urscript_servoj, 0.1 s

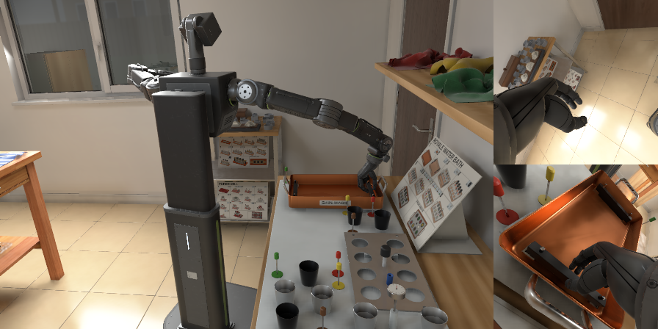R joints -14 78 -16 53 108 -75 -148, 229 -665 47, 5 -33 -94, -25 91 -33, 17, tips 12 25 105, 20 55 105, 5 54 105, -9 36 47, -19 36 42. L joints 109 59 -117 115 79 -64 46, 477 232 255, -29 10 -95, -93 20 30, 21, tips 13 -22 104, 20 -56 106, 5 -56 105, -8 -33 56, -18 -33 50. Torso joints 851. Base. Camera -1256 -768 709, 86 38 -35, 39 -92 -6
servoj([-0.2436, 1.3585, -0.2832, 0.9185, 1.8920, -1.3010, -2.5813]) # right
rq_move(202) # right
set_thumb([0.012, 0.025, 0.105]) # right
set_index([0.020, 0.055, 0.105]) # right
set_middle([0.005, 0.054, 0.105]) # right
set_ring([-0.009, 0.036, 0.047]) # right
set_little([-0.019, 0.036, 0.042]) # right
servoj([1.9066, 1.0239, -2.0369, 2.0103, 1.3820, -1.1153, 0.7978]) # left
rq_move(187) # left
set_thumb([0.013, -0.022, 0.104]) # left
set_index([0.020, -0.056, 0.106]) # left
set_middle([0.005, -0.056, 0.105]) # left
set_ring([-0.008, -0.033, 0.056]) # left
set_little([-0.018, -0.033, 0.050]) # left
set_torso([0.851])
set_base([0.000, 0.000, 0.0000])

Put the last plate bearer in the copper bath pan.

servoj([-0.5133, 1.6083, -0.3394, 1.0403, 2.2962, -1.1691, -2.6261]) # right
rq_move(148) # right
set_thumb([0.012, 0.014, 0.105]) # right
set_index([0.020, 0.065, 0.105]) # right
set_middle([0.005, 0.064, 0.105]) # right
set_ring([-0.009, 0.035, 0.051]) # right
set_little([-0.019, 0.035, 0.045]) # right
servoj([1.9056, 1.0249, -2.0376, 2.0103, 1.3809, -1.1139, 0.7974]) # left
set_index([0.020, -0.056, 0.105]) # left
set_ring([-0.009, -0.034, 0.056]) # left
set_little([-0.017, -0.033, 0.050]) # left
set_base([0.000, 0.000, -0.0004])
